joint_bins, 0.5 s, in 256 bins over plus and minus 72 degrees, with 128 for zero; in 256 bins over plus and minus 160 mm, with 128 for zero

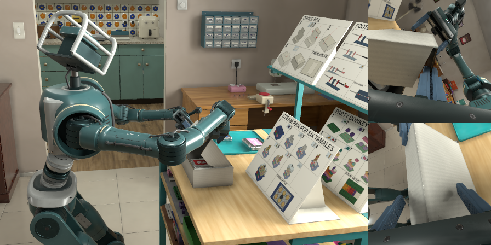R joints 87 34 -77 80 -60 76 -42, 517 -54 177, -12 66 -74, 99 -1 -16, 97. L joints 45 46 -45 90 -34 62 -34, 483 104 169, -1 -100 0, -68 1 73, 2. Torso joints 363. Base. Camera 102 -1528 739, 20 93 -31, 98 -21 2

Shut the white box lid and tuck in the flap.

128 128 128 128 128 128 128 207 128 127 128 127 128 129 127 32 128 128 128 128
